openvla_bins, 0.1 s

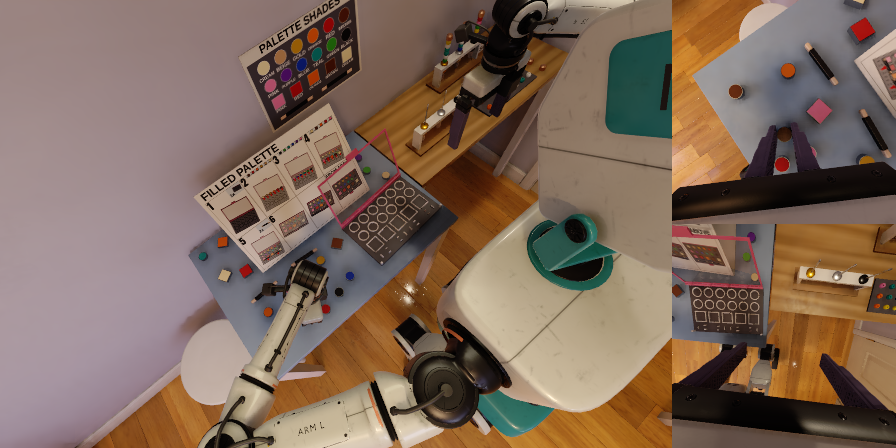R 325 -228 718, 14 42 90, 79 -60 16, 128. L -84 232 836, -12 48 87, -23 -86 45, 25. Base. Camera 857, -13 -42 -90

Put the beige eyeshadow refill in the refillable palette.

128 128 128 128 128 128 255 132 120 124 129 130 133 39 128 128 128
